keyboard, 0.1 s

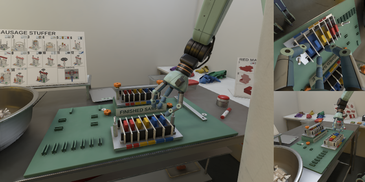R 93 242 477, -50 85 -14, -65 -26 72, 42, tips 0 -38 147, 22 13 147, -21 12 147. Base. Camera 1225, 1 35 94, 100 -2 0

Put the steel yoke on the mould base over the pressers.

> x8 thumb 0 -5 -1 index -3 -2 -1 middle 3 -1 -1
